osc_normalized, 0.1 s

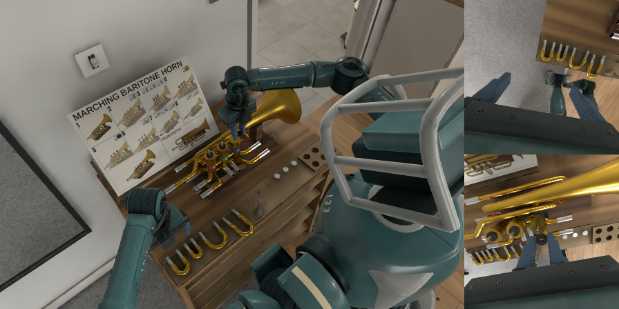R 532 -57 214, -1 0 -100, 1 -100 0, 21. L 349 329 247, 1 0 -100, 0 -100 0, 110. Base. Camera -20 396 1037, 48 -37 -80, -64 -77 -3

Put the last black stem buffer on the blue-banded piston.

[0.009, 0.000, 0.004, 0.000, 0.000, 0.000, 0.66, 0.000, 0.000, 0.000, 0.000, 0.000, 0.000, -1.00, 0.000, 0.000, 0.000]
